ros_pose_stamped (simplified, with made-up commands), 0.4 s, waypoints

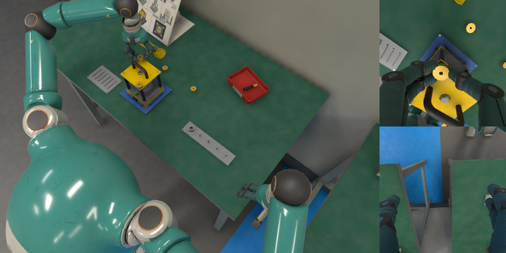R 322 -427 204, 1 1 -100, 0 100 1, 126, tips 0 -75 146, 12 74 147, -12 74 147. L 514 253 152, 0 0 -100, 58 -82 0, 14, tips 0 16 144, 12 -16 146, -12 -15 145. Base. Camera 97 -376 968, 33 31 -89, 65 -76 -2
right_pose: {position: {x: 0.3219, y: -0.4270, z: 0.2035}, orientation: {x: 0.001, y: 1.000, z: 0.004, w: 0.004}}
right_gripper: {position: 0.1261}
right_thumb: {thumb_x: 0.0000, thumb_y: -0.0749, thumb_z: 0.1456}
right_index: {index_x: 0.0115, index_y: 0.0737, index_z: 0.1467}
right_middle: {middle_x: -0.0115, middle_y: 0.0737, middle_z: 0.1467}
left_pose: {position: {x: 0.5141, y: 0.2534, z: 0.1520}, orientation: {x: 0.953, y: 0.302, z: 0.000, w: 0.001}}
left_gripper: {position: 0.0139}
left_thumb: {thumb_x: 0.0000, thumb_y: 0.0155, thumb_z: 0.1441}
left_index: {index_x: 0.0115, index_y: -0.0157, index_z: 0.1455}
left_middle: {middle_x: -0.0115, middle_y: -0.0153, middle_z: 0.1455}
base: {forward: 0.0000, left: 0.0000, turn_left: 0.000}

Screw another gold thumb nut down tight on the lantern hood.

right_pose: {position: {x: 0.3220, y: -0.4268, z: 0.2034}, orientation: {x: 0.001, y: 1.000, z: 0.004, w: 0.004}}
right_index: {index_x: 0.0115, index_y: 0.0736, index_z: 0.1468}
left_pose: {position: {x: 0.5122, y: 0.2538, z: 0.1519}, orientation: {x: 0.990, y: -0.144, z: 0.002, w: -0.002}}
left_gripper: {position: 0.0000}
left_thumb: {thumb_x: 0.0000, thumb_y: 0.0039, thumb_z: 0.1393}
left_index: {index_x: 0.0115, index_y: -0.0065, index_z: 0.1424}
left_middle: {middle_x: -0.0115, middle_y: -0.0064, middle_z: 0.1424}
